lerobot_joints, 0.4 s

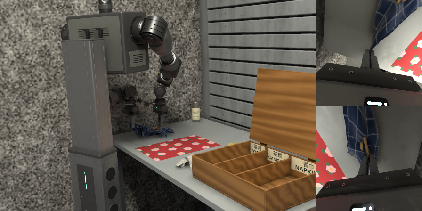R joints 56 -15 -85 33 -68 -27 -25, 500 44 62, -1 1 -100, 42 91 0, 6. L joints -8 -7 -8 110 -34 -105 27, 335 133 85, 0 0 -100, -23 -97 0, 2. Torso joints 943. Base. Camera -1256 -1229 639, 79 58 -21, 58 -81 -6
{"right_j1.pos": 56.4, "right_j2.pos": -14.6, "right_j3.pos": -85.3, "right_j4.pos": 32.7, "right_j5.pos": -67.6, "right_j6.pos": -27.1, "right_j7.pos": -24.9, "right_grip.pos": 5, "left_j1.pos": -8.5, "left_j2.pos": -7.1, "left_j3.pos": -8.5, "left_j4.pos": 110.2, "left_j5.pos": -33.6, "left_j6.pos": -104.9, "left_j7.pos": 26.8, "left_grip.pos": 2, "t1.pos": 942.7, "forward.pos": 0.0, "left.pos": 0.0, "turn_left.pos": 0.0}

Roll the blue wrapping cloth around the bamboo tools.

{"right_j1.pos": 56.4, "right_j2.pos": -14.7, "right_j3.pos": -85.3, "right_j4.pos": 32.5, "right_j5.pos": -67.5, "right_j6.pos": -27.1, "right_j7.pos": -25.0, "right_grip.pos": 0, "left_j1.pos": -8.4, "left_j2.pos": -7.1, "left_j3.pos": -8.5, "left_j4.pos": 110.1, "left_j5.pos": -33.6, "left_j6.pos": -105.0, "left_j7.pos": 26.8, "left_grip.pos": 0, "t1.pos": 942.8, "forward.pos": 0.0, "left.pos": 0.0, "turn_left.pos": 0.0}
